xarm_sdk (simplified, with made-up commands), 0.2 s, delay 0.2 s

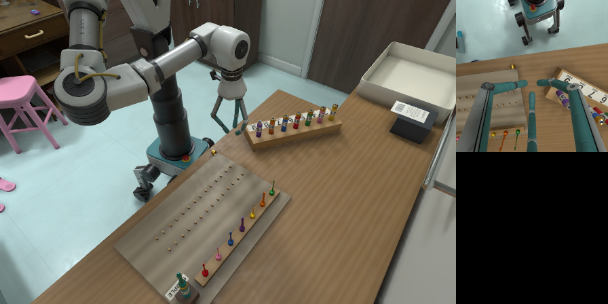R 430 -188 102, 1 1 -100, 76 64 1, 24, tips 0 -18 199, 16 10 199, -16 9 199. Base. Camera 723 -790 724, -31 60 -74, 89 45 -1
arm.set_servo_cartesian([430.0, -187.6, 102.0, 179.1, 0.3, 130.2])
arm.set_gripper_position(116)
arm.move_thumb(0.0, -17.9, 198.9)
arm.move_index(16.1, 9.6, 199.3)
arm.move_middle(-15.6, 9.5, 199.4)
base.move(0.0, 0.0, 0.0)

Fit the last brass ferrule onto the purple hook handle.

arm.set_servo_cartesian([380.7, -232.6, 52.4, 180.0, -0.1, 137.8])
arm.set_gripper_position(117)
arm.move_thumb(0.0, -17.1, 198.9)
arm.move_index(16.2, 9.7, 199.3)
arm.move_middle(-15.8, 9.4, 199.4)
base.move(-0.2, 0.0, 0.0)
